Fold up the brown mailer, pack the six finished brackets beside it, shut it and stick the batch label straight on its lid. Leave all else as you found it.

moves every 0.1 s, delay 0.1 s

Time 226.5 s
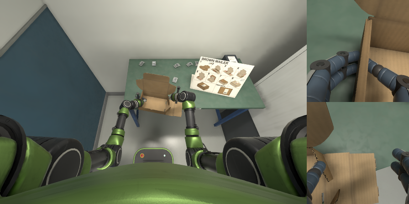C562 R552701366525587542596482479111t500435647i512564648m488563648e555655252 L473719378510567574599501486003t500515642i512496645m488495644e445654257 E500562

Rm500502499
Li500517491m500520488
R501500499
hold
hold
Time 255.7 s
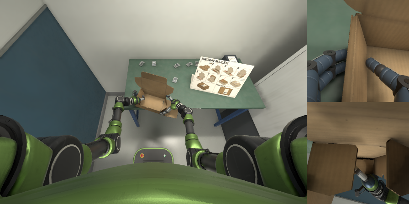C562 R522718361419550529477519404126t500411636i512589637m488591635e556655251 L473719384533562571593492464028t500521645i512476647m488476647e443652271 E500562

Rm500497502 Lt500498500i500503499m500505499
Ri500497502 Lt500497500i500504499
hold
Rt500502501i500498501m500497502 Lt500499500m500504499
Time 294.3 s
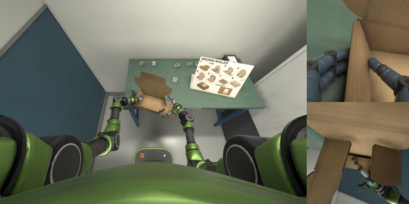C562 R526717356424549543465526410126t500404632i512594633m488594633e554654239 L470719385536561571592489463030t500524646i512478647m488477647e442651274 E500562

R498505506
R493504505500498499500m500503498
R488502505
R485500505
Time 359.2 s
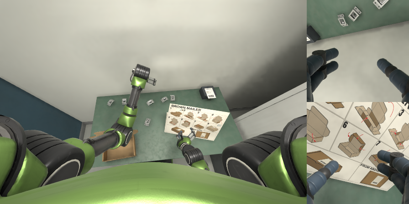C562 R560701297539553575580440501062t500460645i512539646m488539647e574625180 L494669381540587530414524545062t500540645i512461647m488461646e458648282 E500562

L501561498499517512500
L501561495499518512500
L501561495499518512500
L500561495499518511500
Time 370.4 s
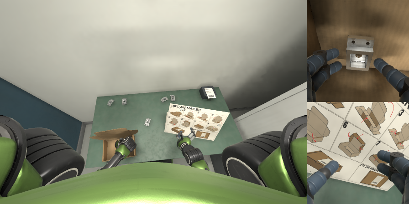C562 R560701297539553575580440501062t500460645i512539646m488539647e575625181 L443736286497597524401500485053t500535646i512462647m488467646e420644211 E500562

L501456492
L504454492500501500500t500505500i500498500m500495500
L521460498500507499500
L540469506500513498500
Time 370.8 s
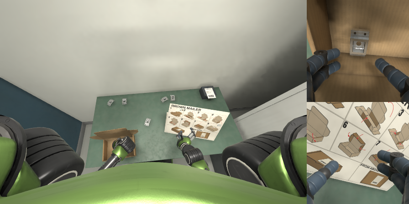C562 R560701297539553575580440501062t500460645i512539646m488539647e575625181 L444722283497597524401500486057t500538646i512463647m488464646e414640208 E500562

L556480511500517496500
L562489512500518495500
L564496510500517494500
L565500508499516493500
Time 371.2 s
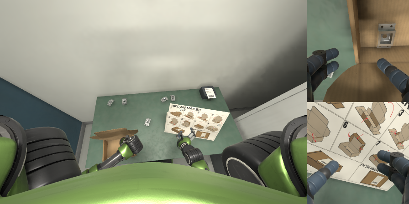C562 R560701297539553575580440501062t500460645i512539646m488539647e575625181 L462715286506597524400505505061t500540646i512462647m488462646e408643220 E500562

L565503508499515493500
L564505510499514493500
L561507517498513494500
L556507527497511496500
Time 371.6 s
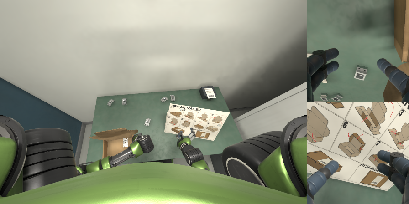C562 R560701297539553575580440501062t500460645i512539646m488539647e575625181 L485716289517596522403512522061t500540646i512462647m488462646e415648233 E500562

L541504542497509499500
L524499554496506502500
L502494560497503503500
L485490560497500503500
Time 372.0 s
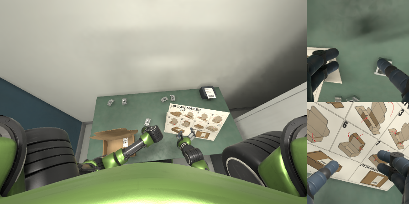C562 R560701297539553575580440501062t500460645i512539646m488539647e574625181 L498717303519597515406514531061t500540646i512462647m488462646e430653240 E500562

L470488556498498503500
L462486552498496503500
L457485549499495503500
L454484546500494502500
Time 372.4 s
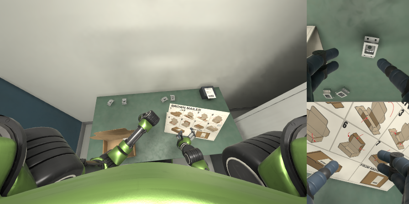C562 R560701297539553575580440501062t500460645i512539646m488539647e574625181 L489713322516598512405512529061t500540646i512462647m488462646e440655244 E500562

L451484543501493502500
L450484541502492501500
L449485540503492501500
L449485540504491500500
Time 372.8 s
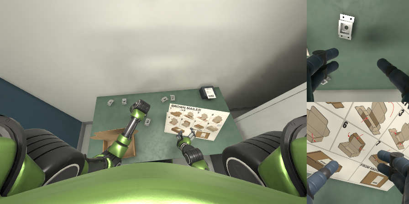C562 R560701297539553575580440501062t500460645i512539646m488539647e574625180 L473708337514598514403511522061t500540646i512462647m488462646e444655248 E500562

L449488541505490500500
L450491542505489500500
L451496544505489501500
L453500546505488501500
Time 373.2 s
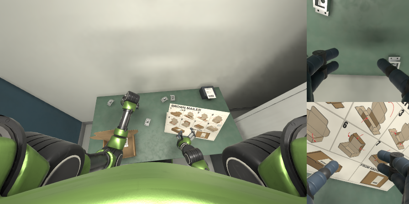C562 R560701297539553575580440501062t500460645i512539646m488539647e575625181 L456704352513597520401511511061t500540646i512462647m488462646e446655254 E500562

L456506547504488502500
L459512548503489503500
L462520547502490504500
L465528545501492505500
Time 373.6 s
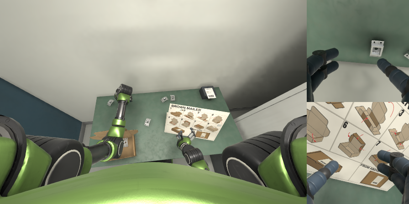C562 R560701297539553575580440501062t500460645i512539646m488539647e575625180 L442706369508597525400509498061t500540646i512462647m488462646e447653267 E500562

L469538539500495507500
L475543532499498507500
L484534519499499506500
hold
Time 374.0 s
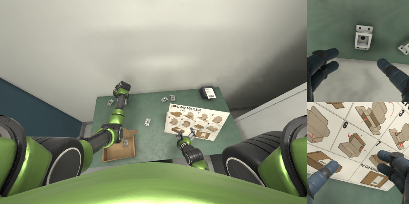C562 R560701297539553575580440501062t500460645i512539646m488539647e575625180 L431719382500597524400502493061t500540646i512462647m488461646e446648284 E500562

hold
hold
hold
hold
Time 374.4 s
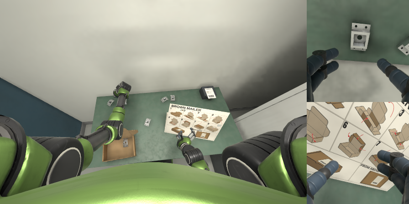C562 R560701297539553575580440501062t500460645i512539646m488539647e575625180 L430722383498597524400500492061t500540646i512462647m488461646e446646288 E500562

hold
hold
hold
hold
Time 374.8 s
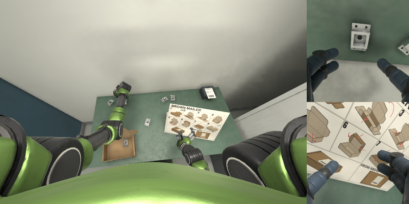C562 R560701297539553575580440501062t500460645i512539646m488539647e575625180 L430722383498597524400500492061t500540646i512462647m488461646e446646288 E500562

L499513498t500499500i500501500m500501500
L499526498500501500500t500495499i500504499m500504500
L499535498t500497500i500503500m500503500
L500535499t500492499i500506499m500506499
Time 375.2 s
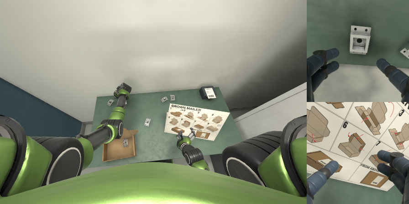C562 R560701297539553575580440501062t500460645i512539646m488539647e575625180 L430727384498597524400500493057t500538645i512463646m488463646e446645289 E500562

L500530499t500498500i500502500m500502500
L500525499t500494500i500505500m500505500
L500519499t500500501i500501501m500501501
L500514498
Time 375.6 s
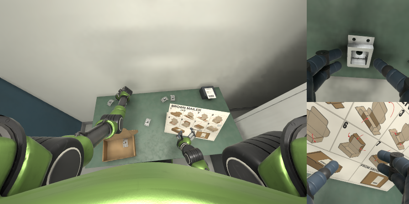C562 R560701297539553575580440501062t500460645i512539646m488539647e575625180 L430738383498597524400500493048t500532645i512468646m488467646e446642295 E500562

Lt500502500i500499500
L500503498
hold
Lt500496500i500504500m500505500
Lt500495500i500505500
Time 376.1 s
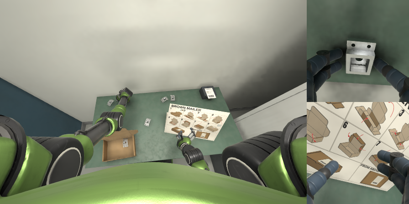C562 R560701297539553575580440501062t500460645i512539646m488539647e575625180 L430741383498597524400500493049t500534645i512467646m488467647e446641298 E500562

Lt500495500m500506500
Lt500495500i500505500m500506500
Lt500495500i500505500m500506500
Lt500499500i500505500m500506500
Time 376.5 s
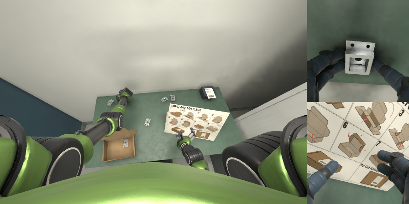C562 R560701297539553575580440501062t500460645i512539646m488539647e575625180 L430741383498597524400500493038t500528646i512473646m488474647e446641298 E500562

Li500500501m500502499
Lt500487496i500508498m500510497
Lt500475491i500517495m500518494
Lt500467485i500524491m500525490
Lt500469486m500526490
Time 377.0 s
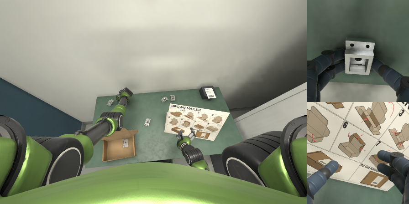C562 R560701297539553575580440501062t500460645i512539646m488539647e575625180 L430741383498597524400500493035t500526645i512474647m488475647e446641298 E500562

Lt500470487i500525491m500527490
hold
hold
L499493500
L499485500
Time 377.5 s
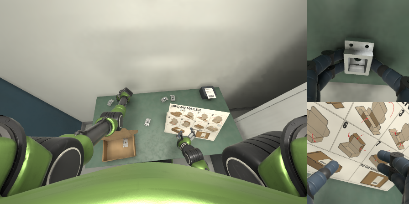C562 R560701297539553575580440501062t500460645i512539646m488539647e575625180 L430741383498597524400500493033t500525644i512474646m488475647e446640298 E500562

L500472500
L502463497
L511454492501501499500
L522451484502502497500
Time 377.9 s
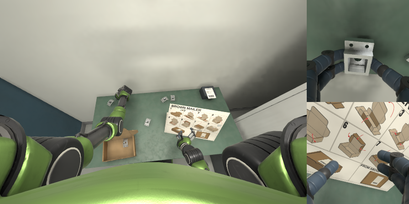C562 R560701297539553575580440501062t500460645i512539646m488539647e575625180 L430731383498597524400500493033t500525644i512474646m488475647e446644292 E500562

L530452475501502497500
L534455467500501497500
L536462461498500498500
L538468457497499498500
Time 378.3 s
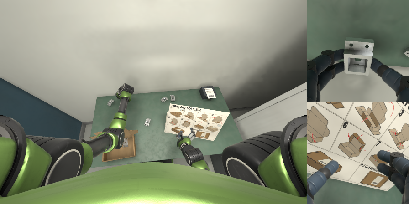C562 R560701297539553575580440501062t500460645i512539646m488539647e575625180 L440715375502597525400503495033t500525644i512474646m488475647e447650278 E500562

L541475455496499498500
L544481455496499498500
L546487455496500498500
L548492456496501498500
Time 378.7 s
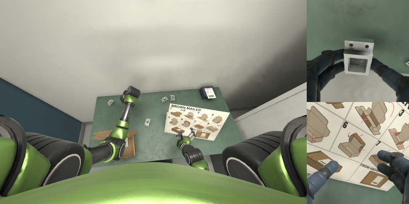C562 R560701297539553575580440501062t500460645i512539646m488539647e575625180 L454707360503598522400505494033t500525644i512474646m488475647e449653266 E500562

L549496456497502498500
L549499456498503497500
L548503455499505497500
L547505454499505497500
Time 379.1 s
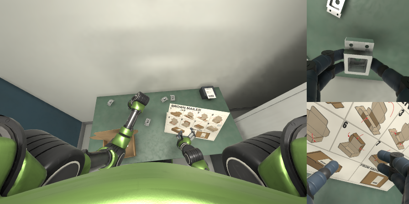C562 R560701297539553575580440501062t500460645i512539646m488539647e574625180 L470705344506598519400507496033t500525644i512474646m488475647e449654257 E500562

L546507453500506497500
L543508451501507497500
L540509448502508496500t500471488i500526490
L536509445502508496500
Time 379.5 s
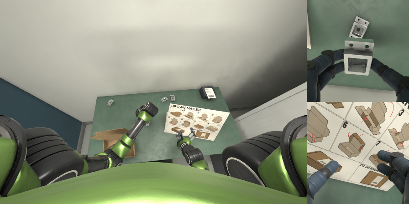C562 R560701297539553575580440501062t500460645i512539646m488539647e574625180 L486707328510598519401510503033t500525644i512474646m488475647e446655250 E500562

L529509441502508495500
L521509439503509495500
L510508437503509495500
L498506437504508496500
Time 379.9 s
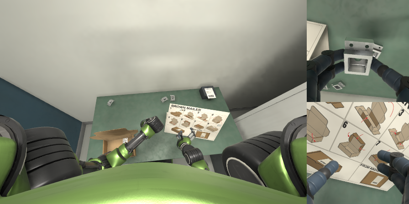C562 R560701297539553575580440501062t500460645i512539646m488539647e574625181 L496710306518596522402514515033t500525644i512475646m488475647e433654240 E500562

L482503441503506497500
L467500447503504499500
L453497459503501501500
L444494469503499503500
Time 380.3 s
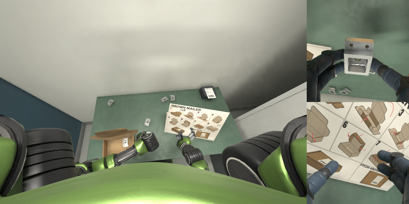C562 R560701297539553575580440501062t500460645i512539646m488539647e574625181 L489711289521595525403516521033t500525644i512475646m488475647e419650236 E500562

L439493480502496505500
L437493486501494507500
L437494490500491508500
L437496492499490508500
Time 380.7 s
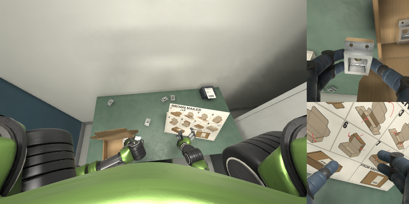C562 R560701297539553575580440501062t500460645i512539646m488539647e575625181 L468709282514595528402509516033t500525644i512475646m488475647e402642230 E500562

L437499492498488508500
L438503492497486507500
L445508492497486505500
L452512492496487503500
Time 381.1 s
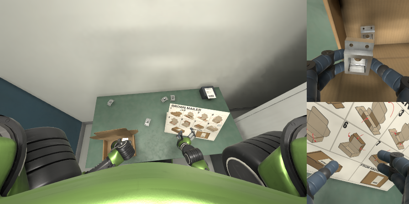C562 R560701297539553575580440501062t500460645i512539646m488539647e575625181 L447709280502596526400501502033t500525644i512475646m488475647e399635213 E500562

L459515493497489502500
L463517497498491501500
L466518501500494500500
L466519504501495500500
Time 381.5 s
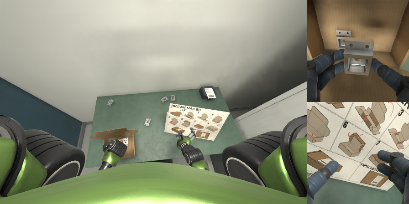C562 R560701298539553575580440501062t500460645i512539646m488539647e575625181 L431715278497597523401500488033t500525644i512475646m488475647e429632189 E500562

L473515504502496500500t500472489m500527489
hold
L493503502
hold
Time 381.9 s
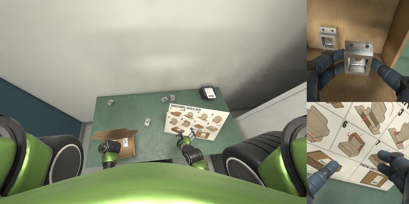C562 R560701297539553575580441501062t500460645i512539646m488539647e574625181 L424718279497597524401500485033t500525644i512475646m488475647e449633188 E500562

hold
hold
L500516505
L500531508
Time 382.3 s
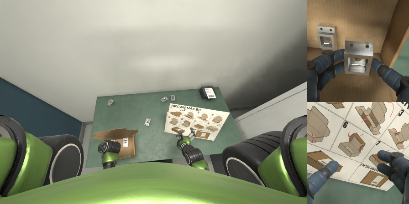C562 R560701297539553575580440501062t500460645i512539646m488539647e575625181 L424719279497597524401500485033t500525644i512475646m488475647e450633188 E500562

L499541510
L499540508
L499535507
L499530505
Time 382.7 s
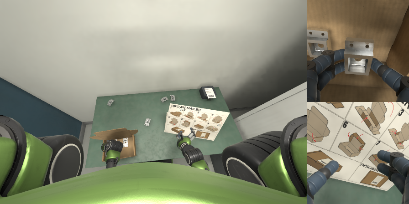C562 R560701297539553575580440501062t500460645i512539646m488539647e575625181 L423733282497597524401500485033t500525644i512475646m488475647e449638195 E500562

L499523504
L500517502t500478493i500520493m500521493
L500509502t500492498i500507498m500507498
L500504501t500501500i500499500m500499500
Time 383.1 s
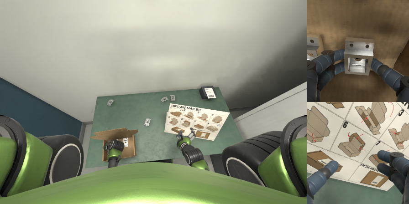C562 R560701297539553575580440501062t500460645i512539646m488539647e575625181 L423740283496597524401500485034t500526645i512475646m488475647e449640199 E500562

Lt500502500i500498500m500498500
Lt500502500i500496500m500497500
Lt500503500i500495500m500496500
Lt500506500i500492500m500493500
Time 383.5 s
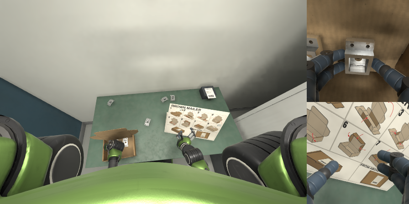C562 R560701297539553575580440501062t500460645i512539646m488539647e575625181 L423740283497597524401500485040t500529645i512472646m488472647e449641199 E500562

Lt500506501i500492501
Lt500503501i500493501
Lt500501500i500494501m500499500
hold
hold
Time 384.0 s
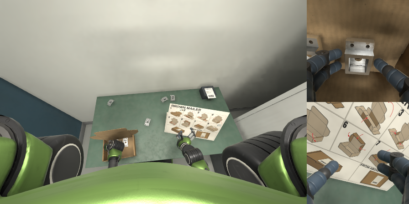C562 R560701297539553575580440501062t500460645i512539646m488539647e575625181 L423740283497597524401500485051t500534645i512466646m488467647e449641199 E500562

L500491499
L500481498t500501501i500496501m500499500
L500469497t500501500i500499500
L501462495t500502500i500501500
L501456492t500501500i500502500m500499500
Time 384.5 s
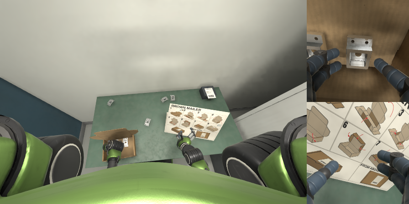C562 R560701297539553575580440501062t500460645i512539646m488539647e575625181 L423735282497597524401500485053t500535646i512463647m488466647e450639196 E500562

L504453492500501500500t500505500i500498500m500495500
L515461499499506500500
L527471508498512500500
L539481512498516499500
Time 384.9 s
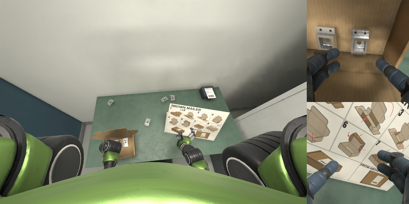C562 R560701298539553575580441501062t500460645i512539646m488539647e574625181 L426719280497597524401500488060t500539645i512462647m488462647e440633189 E500562

L547487512498517497500
L554491507497516495500
L559495503497515494500
L562498500497513493500
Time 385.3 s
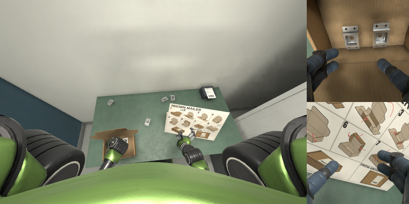C562 R560701297539553575580440501062t500460645i512539646m488539647e575625181 L440714283503597522400502505062t500540645i512461647m488461647e418635197 E500562

L563500499497510492500
L563500500498507491500
L563499501498505491500
L562497505500503492500
